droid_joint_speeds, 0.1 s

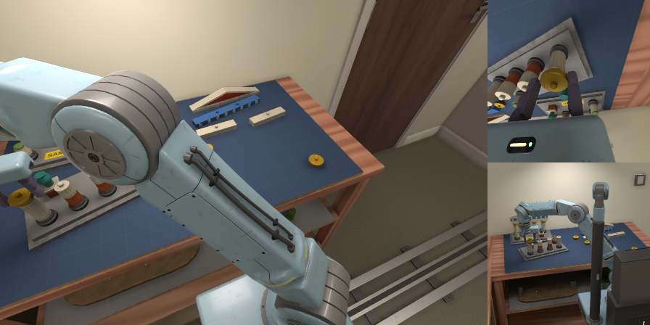R joints -45 36 16 66 -38 95 32, 409 477 124, 0 0 -100, 1 100 0, 46. Torso joints 380. Base. Camera 12 154 505, 61 -25 -75, -39 -92 0

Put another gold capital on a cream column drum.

[-0.06, -0.04, -0.05, -0.35, -0.17, 0.50, -0.26, 0.37, 0.001, 0.000, 0.000, 0.00]
